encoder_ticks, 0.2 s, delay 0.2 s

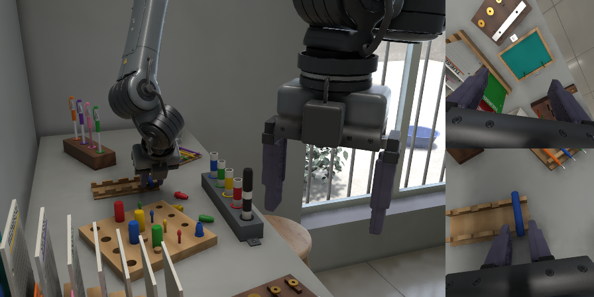R joints 1 43 -53 64 -58 -56 47, 101 -478 32, -42 -45 -79, -73 68 0, 28. L joints 15 -9 -29 77 -6 -95 36, 463 -12 239, 0 0 -100, 0 100 0, 94. Torso joints 699. Base. Camera 860 63 442, -85 -40 -34, -43 90 1
2064,2536,1450,2771,1385,1406,2581,28,2223,1942,1719,2923,1982,969,2458,94,699,0,0,2048

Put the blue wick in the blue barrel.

2067,2530,1444,2760,1397,1409,2571,8,2222,1942,1719,2924,1982,969,2458,94,699,0,0,2048
